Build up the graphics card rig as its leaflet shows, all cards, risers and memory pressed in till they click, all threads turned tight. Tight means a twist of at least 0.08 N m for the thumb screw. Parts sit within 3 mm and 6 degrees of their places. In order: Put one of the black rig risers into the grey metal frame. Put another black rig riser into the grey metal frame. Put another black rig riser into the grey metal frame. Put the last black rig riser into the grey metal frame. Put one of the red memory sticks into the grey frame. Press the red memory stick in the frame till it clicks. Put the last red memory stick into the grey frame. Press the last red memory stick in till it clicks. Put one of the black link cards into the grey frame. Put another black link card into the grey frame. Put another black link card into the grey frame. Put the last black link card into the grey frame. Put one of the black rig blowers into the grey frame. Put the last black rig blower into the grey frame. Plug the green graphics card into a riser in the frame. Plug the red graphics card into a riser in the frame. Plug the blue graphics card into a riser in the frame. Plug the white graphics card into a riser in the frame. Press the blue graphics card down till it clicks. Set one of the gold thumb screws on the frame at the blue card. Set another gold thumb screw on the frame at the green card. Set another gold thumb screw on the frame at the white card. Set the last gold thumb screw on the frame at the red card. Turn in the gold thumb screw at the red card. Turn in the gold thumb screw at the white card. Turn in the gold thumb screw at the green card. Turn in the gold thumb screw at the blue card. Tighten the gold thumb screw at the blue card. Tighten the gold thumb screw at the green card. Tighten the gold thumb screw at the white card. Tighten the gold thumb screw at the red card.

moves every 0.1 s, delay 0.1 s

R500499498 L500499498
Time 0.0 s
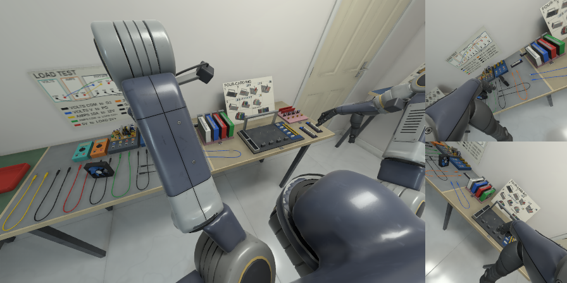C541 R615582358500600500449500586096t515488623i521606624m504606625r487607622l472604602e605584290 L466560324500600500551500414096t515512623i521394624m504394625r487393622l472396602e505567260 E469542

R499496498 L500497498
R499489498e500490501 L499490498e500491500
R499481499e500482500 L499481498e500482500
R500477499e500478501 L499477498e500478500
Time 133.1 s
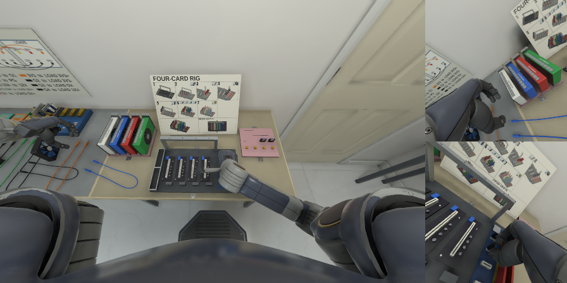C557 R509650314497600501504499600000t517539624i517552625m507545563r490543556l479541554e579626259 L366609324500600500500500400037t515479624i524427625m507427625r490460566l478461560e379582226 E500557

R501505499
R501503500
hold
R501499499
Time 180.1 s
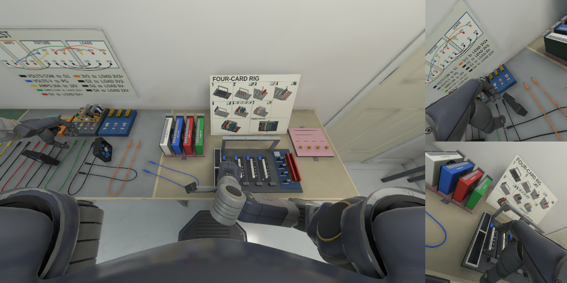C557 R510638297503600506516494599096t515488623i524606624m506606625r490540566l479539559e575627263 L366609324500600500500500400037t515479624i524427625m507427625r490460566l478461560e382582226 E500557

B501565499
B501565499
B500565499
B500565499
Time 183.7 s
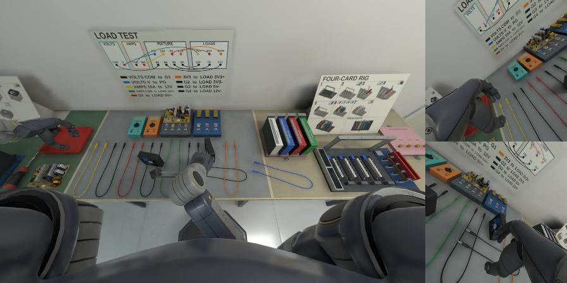C557 R483633305503600503517496599047t515513625i524575626m506575626r490540566l479539559e524624226 L367609323500600500500500400037t515479624i524427625m507427625r490460566l478461560e379582226 E500557

R451489515500501502500t500502499i500496499m500497499r500500499
R452489515t500501500i500499500m500498500r499500500e455467504
R452490514499500501500t500502500i500499500m500498500r500500499e458465506
R450490513t500508499i500497499m500497499r500500498l500500499e464467514
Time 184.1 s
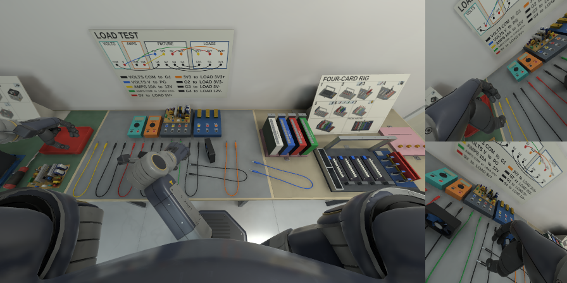C557 R461628312502600502518497598040t515518624i524572625m506573625r490540566l479539559e504612229 L367609323500600500500500400037t515479624i524427625m507427625r490460566l478461560e379582225 E500557

R450490514500501502500t500502500i500499500m500499500r501500500l500501500e469469521
R452490514499501502500i500501500m500501500r500500501l500500501e473469524
R455495512l500500501e478471526
R460504510t500499500e484476526
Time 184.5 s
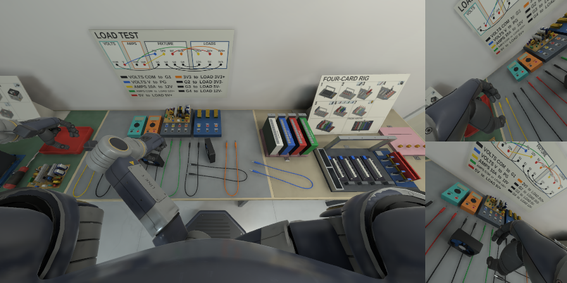C557 R439624319501600501519499598036t515521624i524572625m506572625r490540566l479539560e489597237 L367609323500600500500500400037t515479624i524427625m507427625r490460566l478461560e379582226 E500557

R470514507i500501500e491485523
R483521503499500502500e498497516
R494521500
R500512498
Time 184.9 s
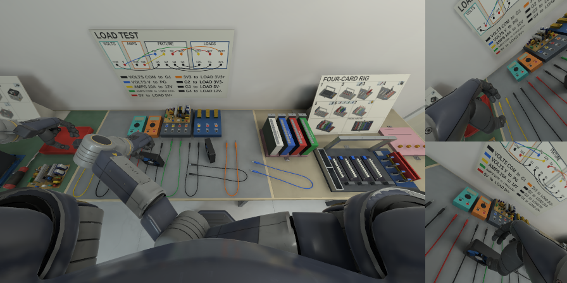C557 R428630323500600500519500598037t515521624i524573625m506572625r490540566l479539560e485590247 L367609323500600500500500400037t515479624i524427625m507427625r490460566l478461560e380582225 E500557

hold
hold
hold
R500507500501501500500
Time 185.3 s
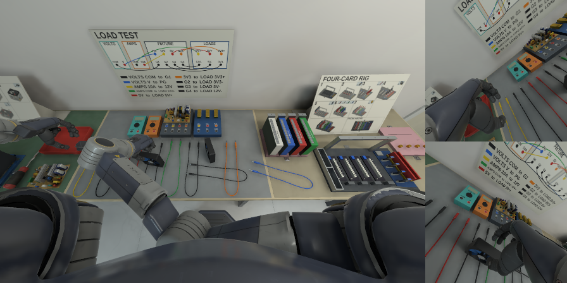C557 R428632323500600500519500598037t515521624i524573625m506572625r490540566l479539560e485591247 L367609323500600500500500400037t515479624i524427625m507427625r490460566l478461560e379582225 E500557

R499514501
R500516501
R501514500
R501508499
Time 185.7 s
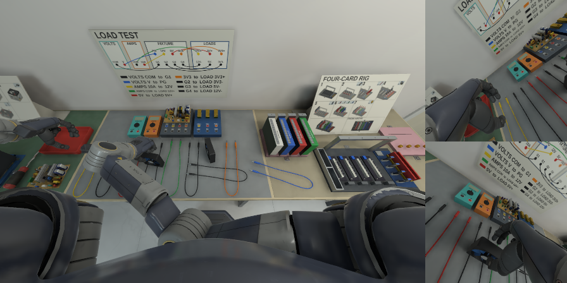C557 R427638323500600500520500598037t515521624i524573625m506572625r490540566l479539560e486592249 L367609323500600500500500400037t515479624i524427625m507427625r490460566l478461560e379582225 E500557

hold
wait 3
R502499498
hold
hold
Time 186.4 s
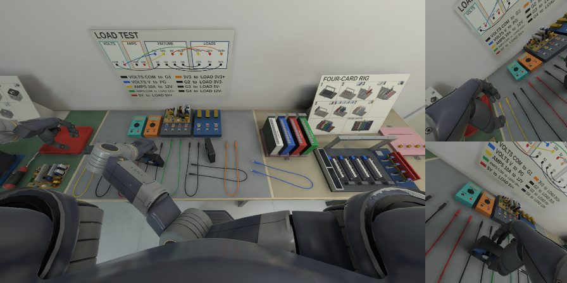C557 R427639323500600501520499598037t515521624i524573625m506572625r490540566l479539560e486593249 L367609323500600500500500400037t515479624i524427625m507427625r490460566l478461560e379582225 E500557

hold
Rt500504500i500496500m500496500
Rt500505500i500495500m500495500
hold
Rt500504500i500495500m500495500
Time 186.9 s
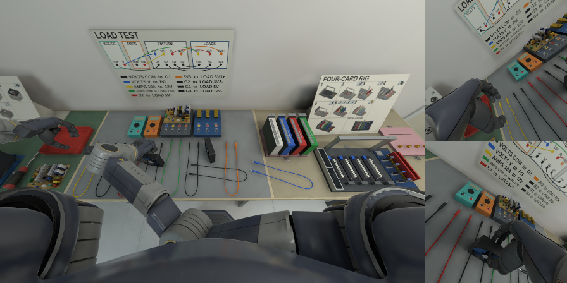C557 R427639323500600501519500598030t515524624i524569625m506569625r490540566l479539560e486593249 L367609323500600500500500400037t515479624i524427625m507427625r490460566l478461560e379582225 E500557

Rt500503500i500495500m500495500
Rt500503500i500495500m500495500
Rt500504500i500495500m500495500
Rt500501500i500499500m500499500
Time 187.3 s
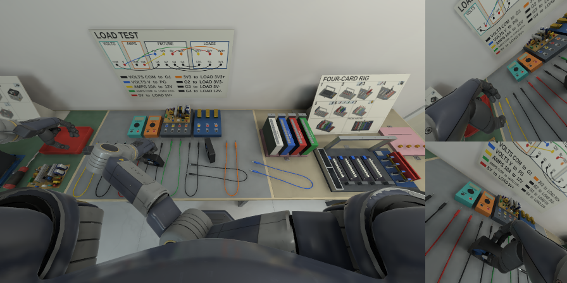C557 R427639323500600501519499598023t515526625i524564626m506564626r490540566l479539560e486593249 L367609323500600500500500400037t515479624i524427625m507427625r490460566l478461560e379582225 E500557

Rt501509498i499497499m500497498r500500498l500500499
Rt502518495i499493498m500493497r500500497l501500497
R501499499t502522493i498490497m500490496
R502493499r500500497l501501497
R503485498500498500500t501521493i498488496m499488495r500500497l501500497
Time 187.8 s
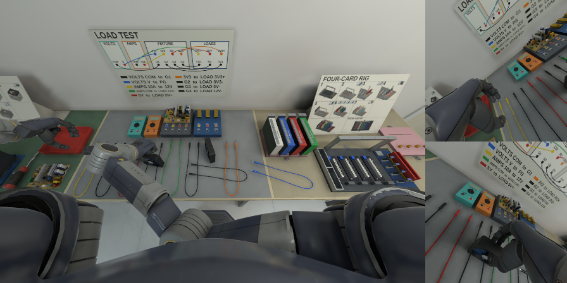C557 R427639323500600500519500598021t515529624i524564626m506564625r490540564l479539558e486593249 L367609323500600500500500400037t515479624i524427625m507427625r490460566l478461560e379582225 E500557

R506474494500493500500
R510465491500488500500r500500497l500500498
R513459489500485500500
R514456489500484500500r500501497l500500498
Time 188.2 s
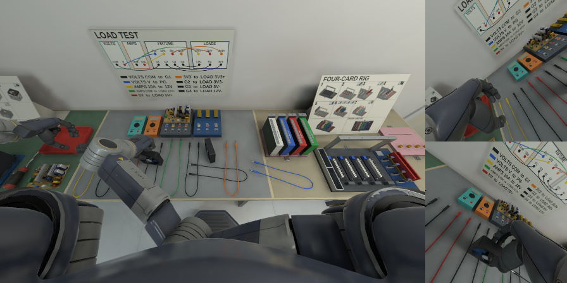C557 R430629321500600500509500600020t515529624i523563625m506563625r490540561l479539555e486593243 L367609323500600500500500400037t515479624i524427625m507427625r490460566l478461560e379582225 E500557

R514456489500483500500
R513458490500484499500r500501498l500501498
R510466491500487499500
R507475493500491500500r499501498
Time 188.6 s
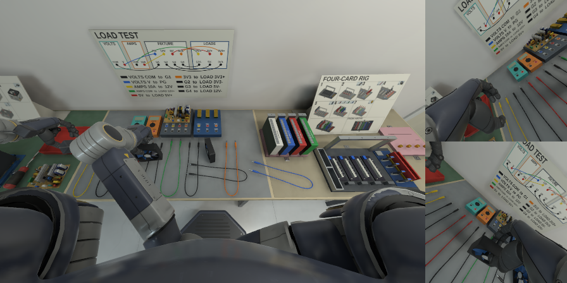C557 R435610317500600500485500599020t515529624i523563625m506563625r490541558l479540553e486591236 L367609323500600500500500400037t515479624i524427625m507427625r490460566l478461560e379582226 E500557

R505487496500495500500e499499501
Rr499501499l500501499
hold
hold
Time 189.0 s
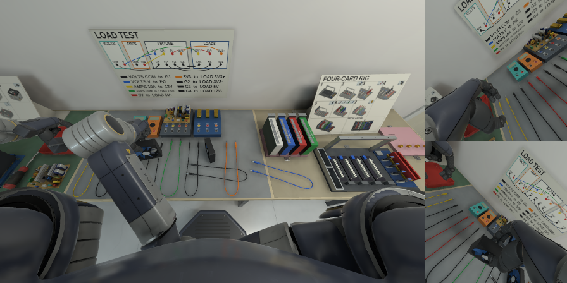C557 R437603315500600500475500597020t515529624i523563625m506563625r490542556l478541552e485590235 L367609323500600500500500400037t515479624i524427625m507427625r490460566l478461560e379582226 E500557

hold
B500497500
B501491500
B501484500
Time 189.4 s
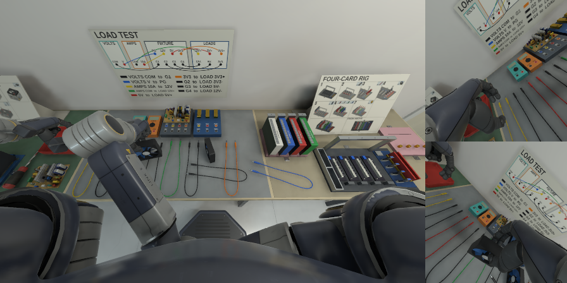C557 R437603315500600500476500597020t515529624i523563625m506563625r490542556l478541551e485590235 L367609323500600500500500400037t515479624i524427625m507427625r490460566l478461560e380582226 E500557

B501477500
B502470500
B502464500
B502458501
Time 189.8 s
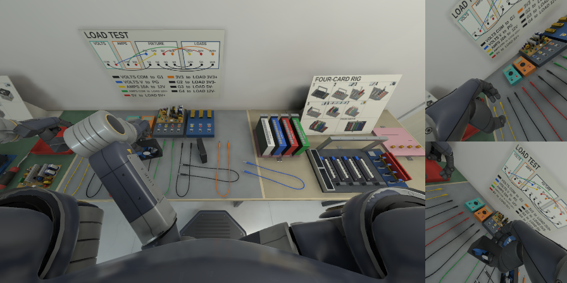C557 R437603315500600500476500597020t515529624i523563625m506563625r490542556l478541551e484590235 L368609323500600500500500400037t515479624i524427625m507427625r490460566l478461560e378582226 E500557

B503453501
B503449500
B503445500
B503440500
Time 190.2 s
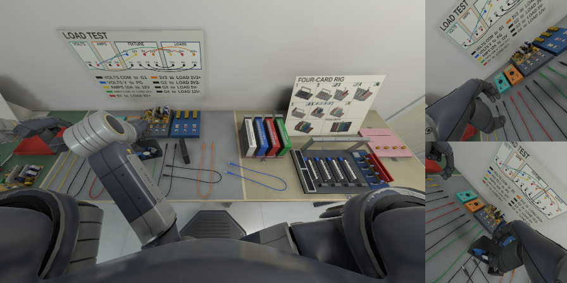C557 R437603315500600500476500597020t515529624i523563625m506563625r490542556l478541551e483590235 L367609323500600500500500400037t515479624i524427625m507427625r490460566l478461560e377582225 E500557

B504436500
B504434501
B504432501
B504430500
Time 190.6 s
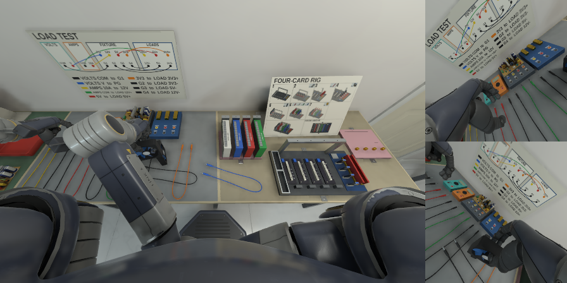C557 R437603315500600500476500597020t515529624i523563625m506563625r490542556l478541551e481590235 L367609323500600500500500400037t515479624i524427625m507427625r490460566l478461560e375582225 E500557

B504429500
B504429501
B504430501
B504431500
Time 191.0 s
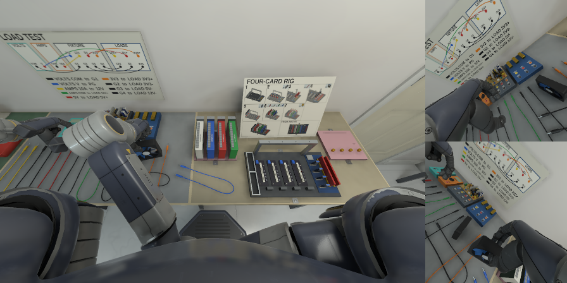C557 R437603315500600500476500597020t515529624i523563625m506563625r490542556l478541551e481590235 L367609323500600500500500400037t515479624i524427625m507427625r490460566l478461560e375582225 E500557

B504433500
B504435500
B504438500
B503441501
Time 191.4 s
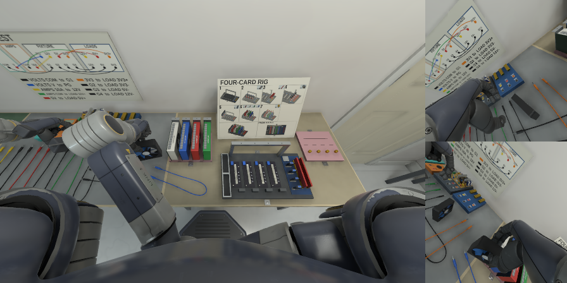C557 R437603315500600500476500597020t515529624i523563625m506563625r490542556l478541551e481590235 L367609323500600500500500400037t515479624i524427625m507427625r490460566l478461560e375582225 E500557

B503445501
B503450500
B503456500
B502461500
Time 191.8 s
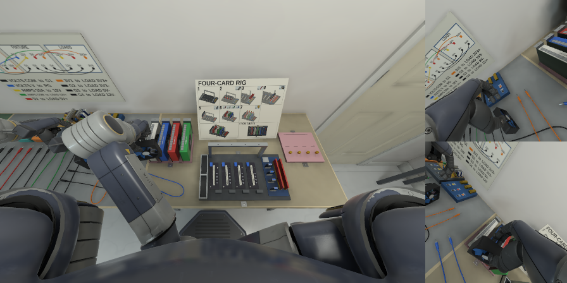C557 R436603315500600500476500597020t515529624i523563625m506563625r490542556l478541551e482590235 L366609323500600500500500400037t515479624i524427625m507427625r490460566l478461560e376582225 E500557

B502467500
B501473500
B501479501
B501486501
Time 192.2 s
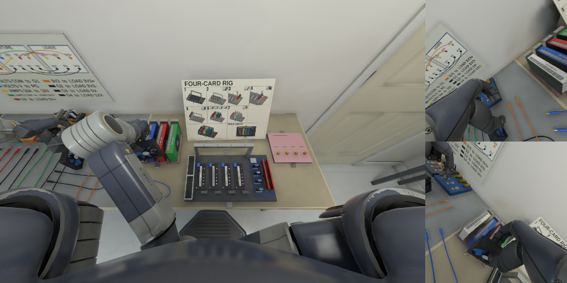C557 R436603315500600500476500597020t515529624i523563625m506563625r490542556l478541551e483589235 L366609323500600500500500400037t515479624i524427625m507427625r490460566l478461560e377582225 E500557

B501493500
hold
hold
hold
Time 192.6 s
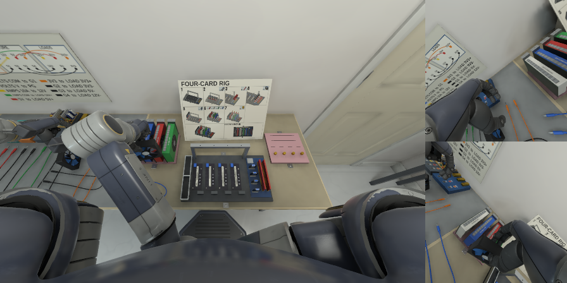C557 R436603315500600500476500597020t515529624i523563625m506563625r490542556l478541551e485589235 L366609323500600500500500400037t515479624i524427625m507427625r490460566l478461560e379582225 E500557

hold
hold
Rt500521494m500489496r500501500
hold
